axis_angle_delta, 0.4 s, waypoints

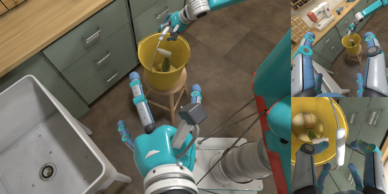R 348 -559 848, 52 -25 -81, 20 -89 40, 66, tips 0 -40 123, 40 0 123, 0 39 123, -39 0 123. L 389 -16 1223, 12 -88 -46, -89 -30 35, 126, tips 0 73 123, 73 0 123, 0 -73 123, -73 0 123. Camera 384 104 1530, 8 -42 -90, -100 -3 -7

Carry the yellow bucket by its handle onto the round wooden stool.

right position: -5.1 2.6 4.4; gripper: 6.6; thumb: 0.0 0.0 0.0; index: 0.0 0.0 0.0; middle: 0.0 0.0 0.0; ring: 0.0 0.0 0.0
left position: 0.0 0.0 0.0
